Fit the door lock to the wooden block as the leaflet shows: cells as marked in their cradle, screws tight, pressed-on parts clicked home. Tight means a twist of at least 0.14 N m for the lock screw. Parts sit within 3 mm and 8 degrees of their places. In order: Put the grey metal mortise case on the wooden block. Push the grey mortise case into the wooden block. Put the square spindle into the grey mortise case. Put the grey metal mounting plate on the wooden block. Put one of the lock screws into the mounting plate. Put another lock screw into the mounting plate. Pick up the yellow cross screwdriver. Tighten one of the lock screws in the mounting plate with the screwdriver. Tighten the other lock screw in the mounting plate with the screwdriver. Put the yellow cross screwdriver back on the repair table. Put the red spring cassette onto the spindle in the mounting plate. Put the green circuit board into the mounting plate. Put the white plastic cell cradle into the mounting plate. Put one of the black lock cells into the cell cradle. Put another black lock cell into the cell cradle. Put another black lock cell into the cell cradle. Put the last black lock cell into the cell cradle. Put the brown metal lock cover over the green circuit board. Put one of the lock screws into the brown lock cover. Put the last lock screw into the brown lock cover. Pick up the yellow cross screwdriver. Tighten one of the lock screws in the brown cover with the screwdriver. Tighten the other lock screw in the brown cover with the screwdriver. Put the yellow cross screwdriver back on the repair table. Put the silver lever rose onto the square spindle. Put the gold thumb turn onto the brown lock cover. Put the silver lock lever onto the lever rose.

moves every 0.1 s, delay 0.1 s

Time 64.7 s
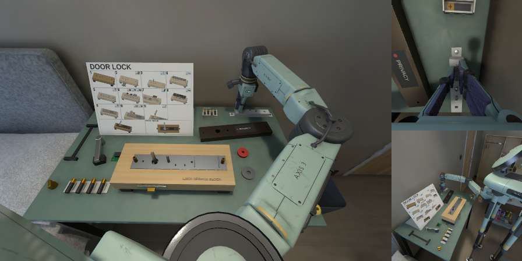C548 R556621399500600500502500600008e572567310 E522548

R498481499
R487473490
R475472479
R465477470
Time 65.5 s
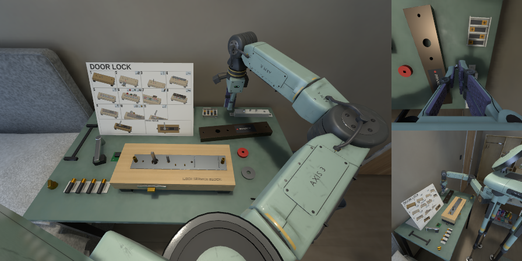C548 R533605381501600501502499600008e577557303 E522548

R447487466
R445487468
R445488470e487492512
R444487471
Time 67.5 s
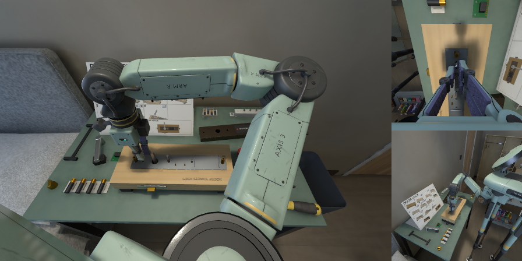C548 R459600319500600500502500600008e549544321 E522548

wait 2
R500501500
R500502500
R500504500
R500505500
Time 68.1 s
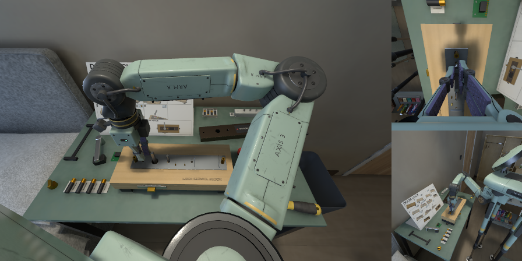C548 R459601319500600500502500600008e549545322 E522548

R500505500
R500504500
R500504500
R500505500
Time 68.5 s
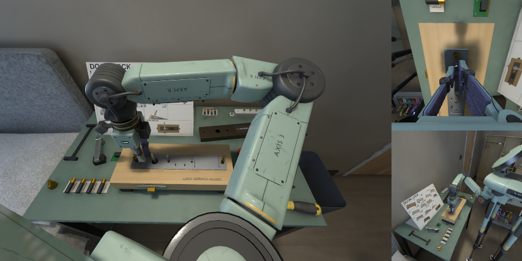C548 R459603319500600500502500600008e549545322 E522548

R500505500
R500505500
R500505499
R500505499
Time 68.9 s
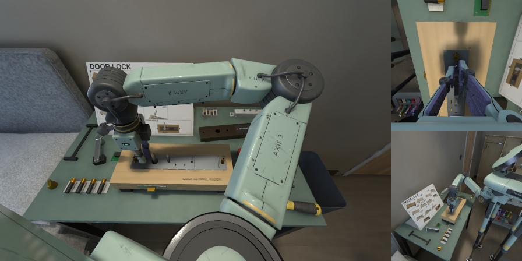C548 R459605319500600500502500600008e549546322 E522548

R500504500
R500504500
R500500500
hold
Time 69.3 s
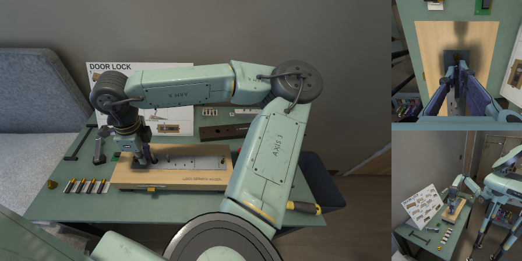C548 R459606319500600500502500600008e549547322 E522548

hold
hold
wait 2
R500500500500500500510
R500500500500500500509
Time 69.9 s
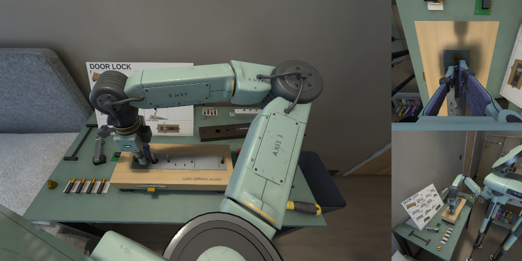C548 R459606319500600500502500600009e549546322 E522548

hold
hold
hold
hold
R500491500
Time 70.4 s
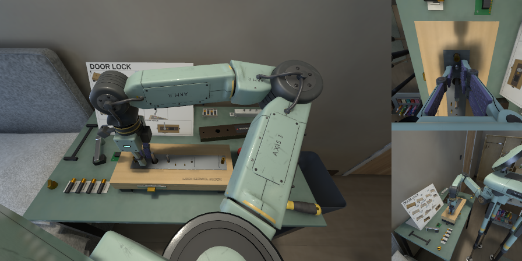C548 R459606319500600500502500600017e549546322 E522548

R500480500
R501466501
R503456503
R511453508
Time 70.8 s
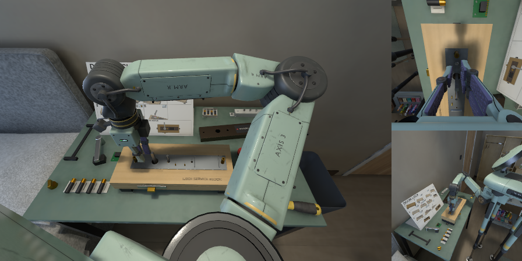C548 R459595319500600500502500600017e549541320 E522548

R521459515500501500513
R534476525
R544492533
R548505537
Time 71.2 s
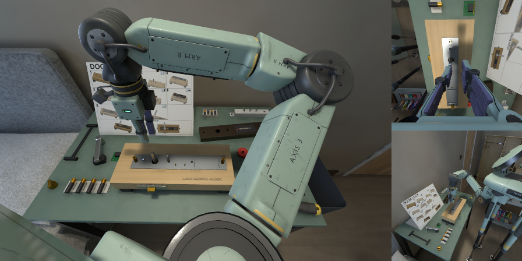C548 R470581327499600501503499600028e559542313 E522548

R550510538e531515480
R550512537e528507476
R551513537e524509479
R550513537e519508482
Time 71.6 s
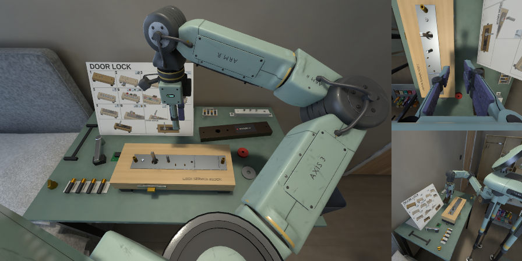C548 R491585343499600500503500600030e572548304 E522548

R550513538e515500481
R551513538e512501485
R551512538
R550513538
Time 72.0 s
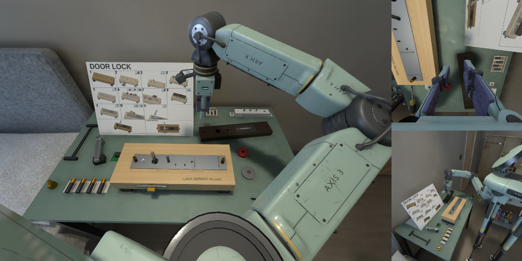C548 R513590359499600500503500600030e578550298 E522548

R550513538
R550513538
R550513538
R550514538
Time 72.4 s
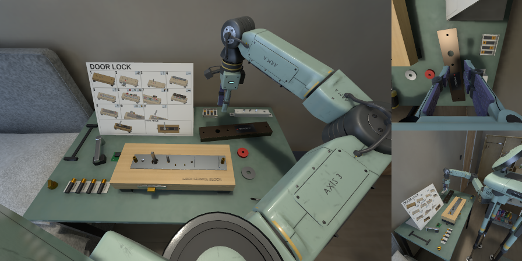C548 R534595375499600500503500600030e578555299 E522548

R550513538
R547513535
R543514533
R538515529
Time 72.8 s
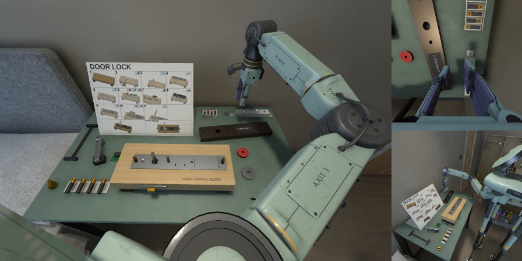C548 R557602392499600499503501600030e574558306 E522548

R531518523
R518519514
R507518506
R502512502
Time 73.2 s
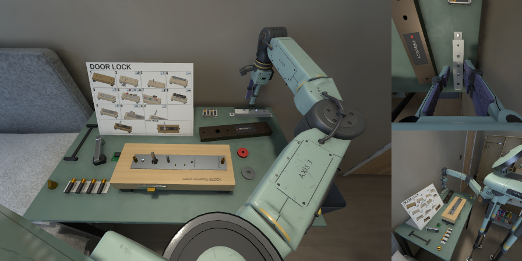C548 R566609399499600500503500600030e572562310 E522548

hold
hold
hold
R496505501500499499488
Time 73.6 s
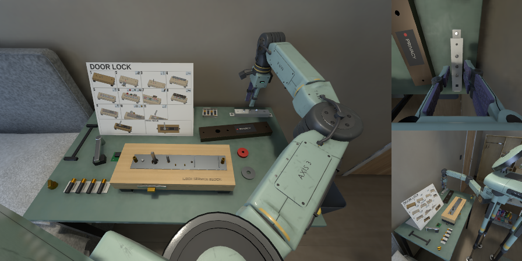C548 R566610399500600500503500600030e572563309 E522548

R492511501
R491518500
R495522500
R498520500
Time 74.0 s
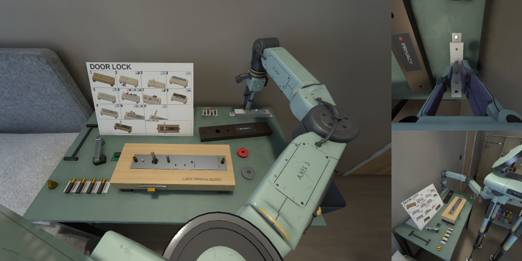C548 R563618399501600500502500600018e572566310 E522548

R499516500
R500509500
hold
hold
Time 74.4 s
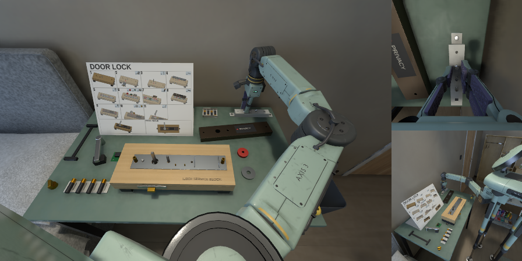C548 R563622399500600500502500600018e573568309 E522548

R500499500500500500482
hold
hold
hold
hold
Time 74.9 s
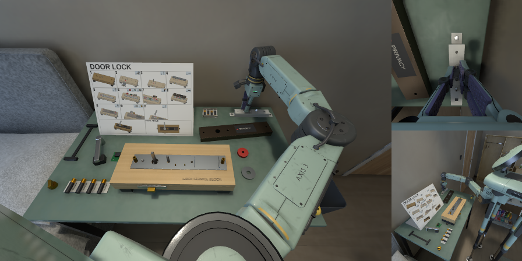C548 R563621399500600500502500600009e573568309 E522548

hold
hold
hold
hold
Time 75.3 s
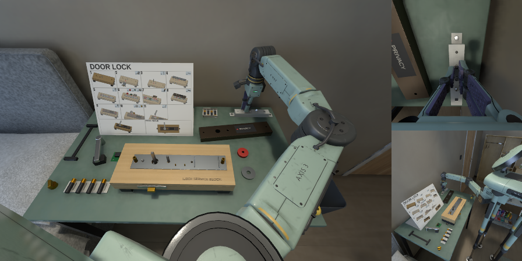C548 R563621399500600500502500600008e573568309 E522548

hold
R500490500
R498480498
R488473485
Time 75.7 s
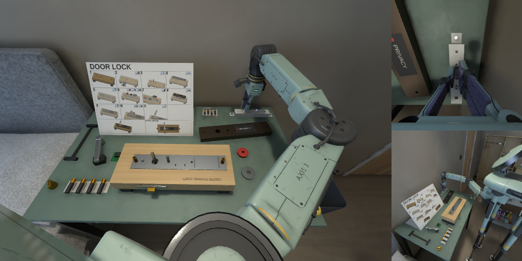C548 R563617399500600500502500600008e573566309 E522548

R478474471
R469479460
R464485453
R461488450
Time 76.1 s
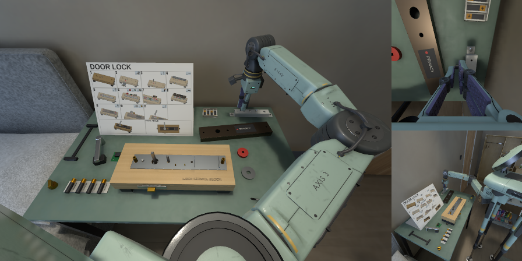C548 R550608383501600501502498600008e581560298 E522548

R460489449e513497478
R460489449
R461489449
R460489448
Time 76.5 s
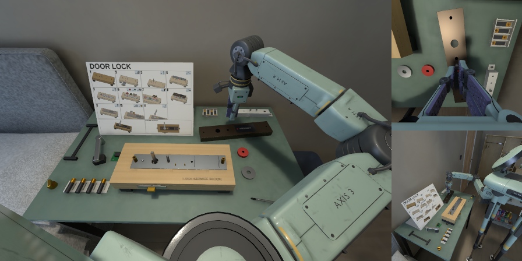C548 R531602358501600502502498600008e586557289 E522548

R460489449
R460489449
R459489448
R461490449
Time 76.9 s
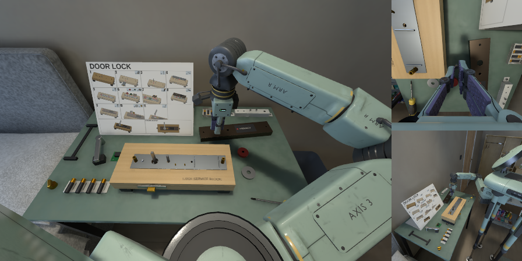C548 R514597336501600501502499600008e586552285 E522548

R463491452
R466496457
R471501464
R481509477
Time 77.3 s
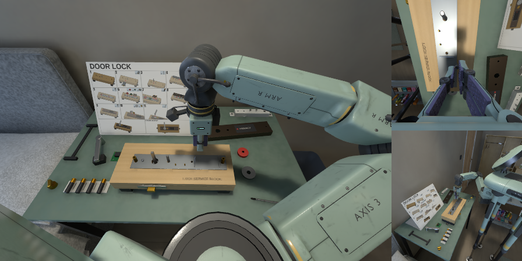C548 R501596320501600501502499600008e584546286 E522548

R492515490
R498512497
hold
hold
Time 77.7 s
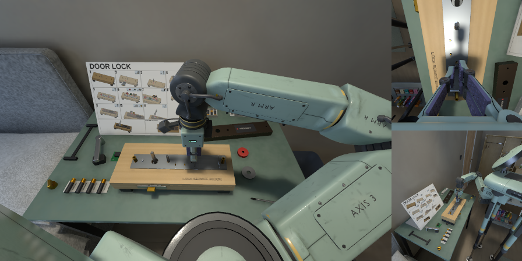C548 R499600318500600500502500600008e584547287 E522548

hold
hold
hold
R500501501
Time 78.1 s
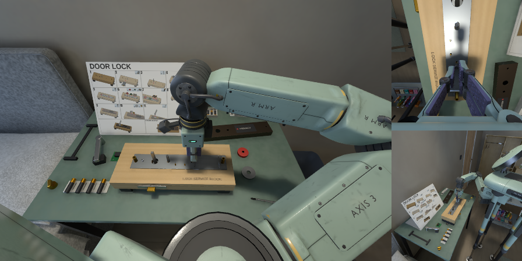C548 R499600318500600500502500600008e584547287 E522548

R500503501
R500505500
R500506500
R500506500
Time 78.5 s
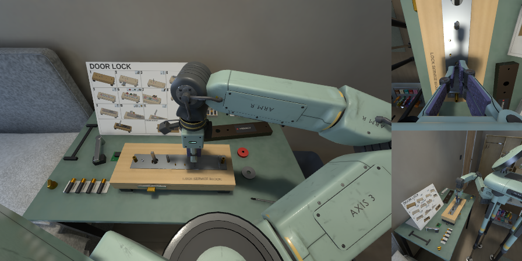C548 R499602318500600500502500600008e584548287 E522548

R500506500
R500505500
R500505500
R500505500
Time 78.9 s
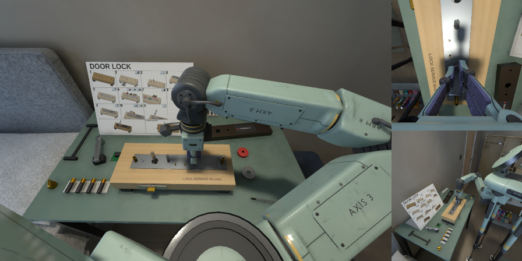C548 R499605318500600500502500600008e584549287 E522548

R500506500
R500506500
R500500500
hold
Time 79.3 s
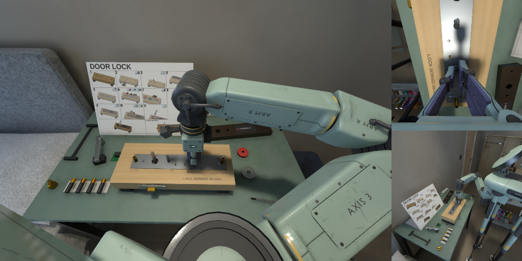C548 R499605318500600500502500600008e584550287 E522548

hold
hold
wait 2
R500500500500500500510
R500500500500500500509
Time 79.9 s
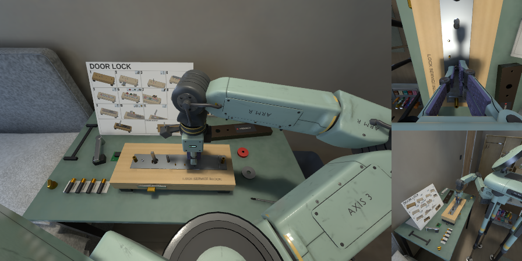C548 R499605318500600500502500600009e584550287 E522548

hold
hold
hold
hold
R500492500
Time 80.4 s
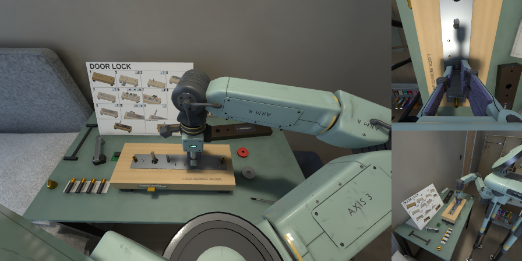C548 R499605318500600500502500600017e584550287 E522548

R503483500
R517480502500501500500
R532482503500502501529
R547491503499503501500
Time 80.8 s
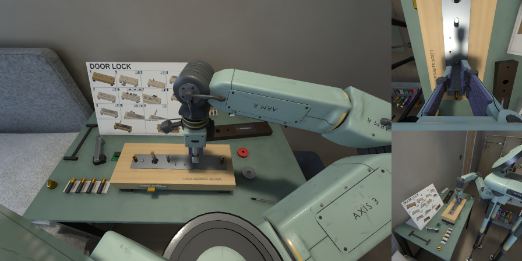C548 R506598318500600500504500600017e587550280 E522548

R556500501500503500500e519512447
R559506494500503499500e516507437
R559507486500503499500e510502430
R556507478500503499500e504502428
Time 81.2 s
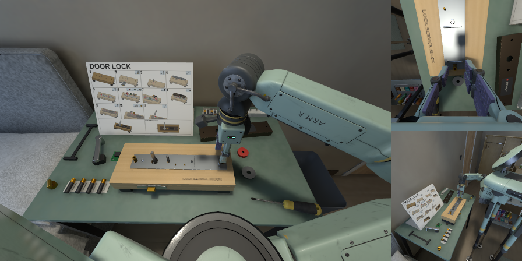C548 R528598317499600500508500600043e595554253 E522548

R553506471500503499500e497501426
R550506467500503499500e491503428
R549507466500503499500e484501429
R551507467499503499500e480501436
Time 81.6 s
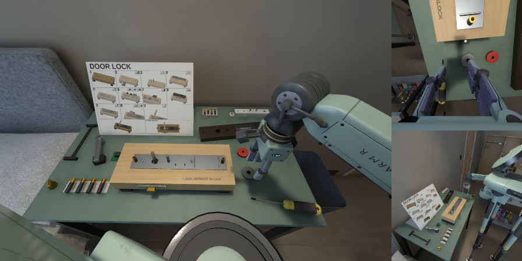C548 R551601304500600500513500599046e591556221 E522548

R551507470499503499500e480505448
R553507474500503500500e478499457
R553508478500503500500e481498467
R546511482499503499500
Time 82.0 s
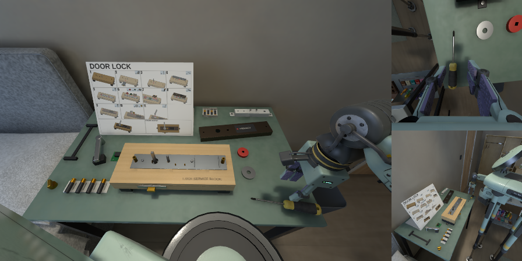C548 R573604292499600500517500599046e582557201 E522548

R537515487
R521517494
R508516498500501499500
R501510500
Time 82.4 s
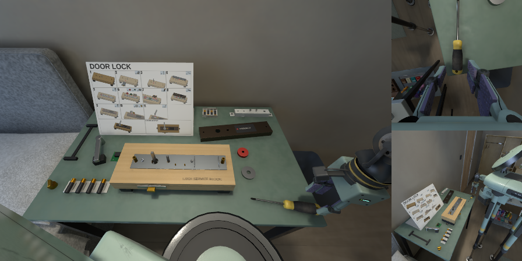C548 R586611287499600500519501598046e581562197 E522548

R500504501
hold
hold
R495507502
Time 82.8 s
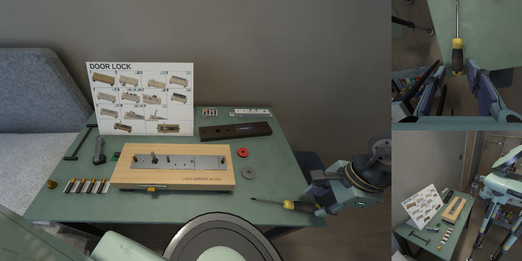C548 R587613287500600500520500598046e581562197 E522548

R492516503
R493524502
R497528501
R499526501
